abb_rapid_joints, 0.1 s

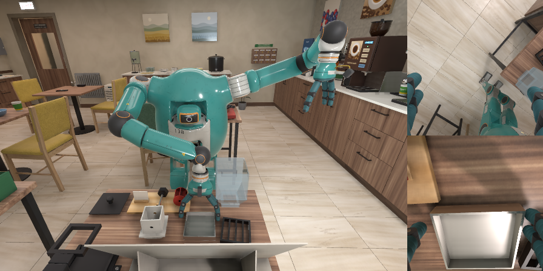R joints 90 18 -91 84 70 -72 0, 442 55 26, 18 -3 -98, 1 100 -3, 122, tips 0 -70 145, 12 69 147, -12 69 147. L joints 107 120 -73 108 -66 109 -39, 283 494 404, 0 0 -100, 58 -82 0, 126, tips 0 75 145, 12 -74 147, -12 -74 147. Torso joints 475. Base. Camera 999 91 601, -91 -3 -41, -2 100 -2
T_ROB_R: MoveAbsJ [89.7,18.0,-91.4,84.0,70.0,-72.0,0.1], vmax, fine, tool0;
T_ROB_R: g_MoveTo 121.7;
T_ROB_R: Set_thumb [0.0,-70.2,145.4];
T_ROB_R: Set_index [11.5,68.7,146.9];
T_ROB_R: Set_middle [-11.5,68.7,146.9];
T_ROB_L: MoveAbsJ [107.0,120.1,-73.4,108.2,-66.2,109.2,-39.1], vmax, fine, tool0;
T_ROB_L: g_MoveTo 126.1;
T_ROB_L: Set_thumb [0.0,75.1,145.4];
T_ROB_L: Set_index [11.5,-74.0,146.6];
T_ROB_L: Set_middle [-11.5,-74.0,146.6];
Set_torso [475.1];
Set_base [0.0,0.0,0.0];

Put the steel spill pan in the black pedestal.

T_ROB_R: MoveAbsJ [89.2,17.8,-91.5,83.5,69.7,-71.6,-0.1], vmax, fine, tool0;
T_ROB_R: g_MoveTo 122.3;
T_ROB_R: Set_thumb [0.0,-70.0,145.2];
T_ROB_R: Set_index [11.5,69.4,146.6];
T_ROB_R: Set_middle [-11.5,69.4,146.6];
